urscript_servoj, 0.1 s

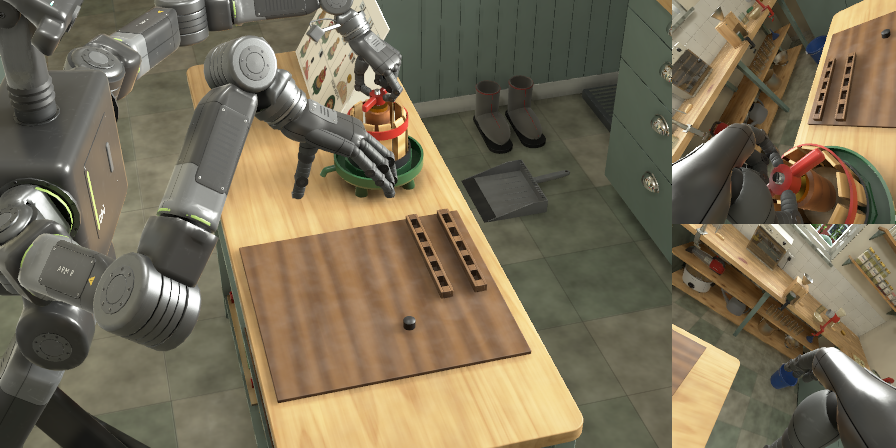R joints 111 44 -63 101 -101 104 -134, 458 -204 514, 7 -6 -100, 99 9 7, 96, tips 15 -12 123, 21 106 124, 4 106 125, -13 107 122, -28 104 102. L joints 66 73 -62 66 107 -63 -46, 497 535 192, 0 1 -100, -85 52 0, 16, tips 17 -25 107, 18 -68 108, 7 -45 63, -10 -43 56, -22 -42 51. Torso joints 382. Base. Camera 524 -1361 1357, -5 79 -62, 100 4 -4
servoj([1.9374, 0.7766, -1.1071, 1.7701, -1.7712, 1.8115, -2.3372]) # right
rq_move(0) # right
set_thumb([0.015, -0.012, 0.123]) # right
set_index([0.021, 0.106, 0.124]) # right
set_middle([0.004, 0.106, 0.125]) # right
set_ring([-0.013, 0.107, 0.122]) # right
set_little([-0.028, 0.104, 0.102]) # right
servoj([1.1480, 1.2753, -1.0850, 1.1501, 1.8709, -1.1072, -0.8115]) # left
rq_move(213) # left
set_thumb([0.017, -0.025, 0.107]) # left
set_index([0.018, -0.068, 0.108]) # left
set_middle([0.007, -0.045, 0.063]) # left
set_ring([-0.010, -0.043, 0.056]) # left
set_little([-0.022, -0.042, 0.051]) # left
set_torso([0.382])
set_base([0.000, 0.000, 0.0000])

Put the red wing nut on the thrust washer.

servoj([1.9376, 0.7775, -1.1067, 1.7710, -1.7706, 1.8117, -2.3369]) # right
servoj([1.1476, 1.2777, -1.0856, 1.1554, 1.8671, -1.1047, -0.8050]) # left
rq_move(253) # left
set_thumb([0.017, -0.030, 0.105]) # left
set_index([0.018, -0.062, 0.106]) # left
set_ring([-0.011, -0.042, 0.056]) # left
set_base([0.000, 0.000, 0.0003])
